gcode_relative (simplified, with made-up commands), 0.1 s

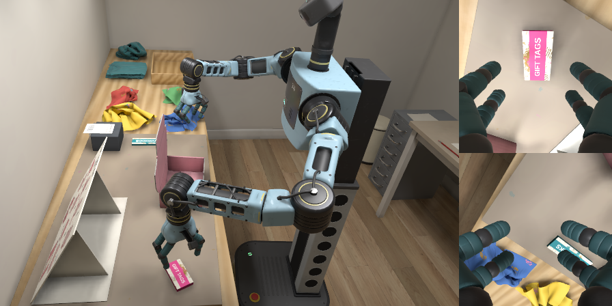R 456 -221 962, -1 0 -100, 70 71 -1, 47, tips 19 -32 116, 19 32 115, -19 32 116, -19 -32 115. L 454 418 907, -1 0 -100, 87 49 0, 73, tips 18 45 131, 19 -45 131, -19 -45 131, -19 45 131. Base. Camera 403 1037 1669, -8 -82 -57, -100 4 8

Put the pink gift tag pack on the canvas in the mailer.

T1 G91 G1 X0.0 Y0.0 Z0.0 A0.0 B0.0 C0.0 S47.0
T2 G91 G1 X-0.2 Y1.0 Z-8.3 A0.0 B0.0 C0.0 S73.3
